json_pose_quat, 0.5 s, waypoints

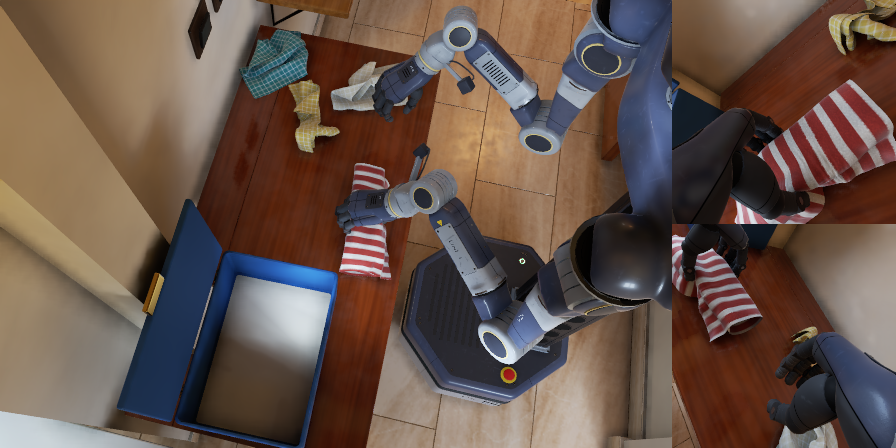R 409 -196 114, -1 0 -100, 82 57 -1, 26, tips 15 27 124, 21 67 125, 4 67 126, -13 68 122, -28 70 109. L 429 41 55, 0 0 -100, -100 -5 0, 59, tips 18 -8 124, 21 -79 125, 4 -85 125, -13 -82 122, -28 -77 109. Base. Camera 402 538 1233, 7 -37 -93, -97 -23 2
{"right": {"position": [0.409, -0.196, 0.114], "rotation": [0.005, -0.464, -0.886, 0.001], "gripper": 0.026, "thumb": [0.015, 0.027, 0.124], "index": [0.021, 0.067, 0.125], "middle": [0.004, 0.067, 0.126], "ring": [-0.013, 0.068, 0.122], "little": [-0.028, 0.070, 0.109]}, "left": {"position": [0.429, 0.041, 0.055], "rotation": [0.002, -0.725, 0.688, 0.000], "gripper": 0.059, "thumb": [0.018, -0.008, 0.124], "index": [0.021, -0.079, 0.125], "middle": [0.004, -0.085, 0.125], "ring": [-0.013, -0.082, 0.122], "little": [-0.028, -0.077, 0.109]}, "base": [0.000, 0.000, 0.000]}

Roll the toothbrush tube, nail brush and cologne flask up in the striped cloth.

{"right": {"ring": [-0.013, 0.068, 0.121]}, "left": {"rotation": [0.000, -0.725, 0.689, 0.002], "gripper": 0.044, "thumb": [0.017, -0.039, 0.119], "index": [0.021, -0.064, 0.123], "middle": [0.004, -0.074, 0.123], "ring": [-0.012, -0.077, 0.122]}}
